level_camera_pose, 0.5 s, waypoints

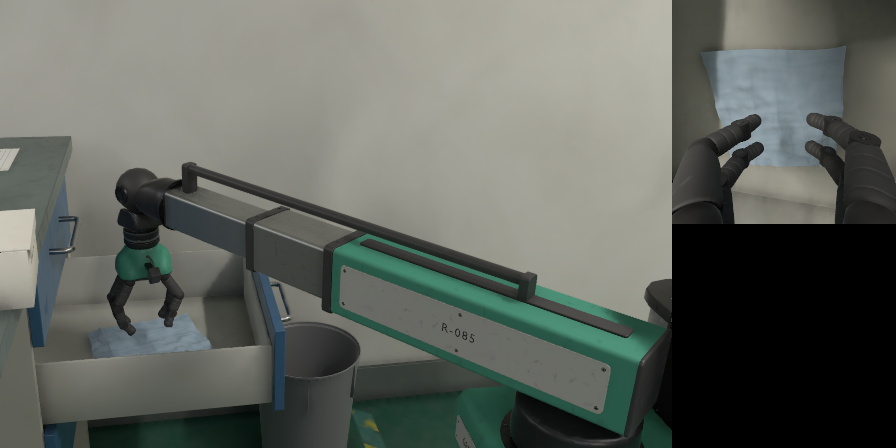R -312 694 1223, 0 100 0, -88 0 -47, 50, tips 18 -33 147, 18 33 146, -18 33 147, -18 -33 146. Camera 1180, 1 38 93, 100 -4 0
R422674556500600500412500453050t500500500i500500500m500500500r500500500

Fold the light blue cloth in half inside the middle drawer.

R423687556500600500412500453050
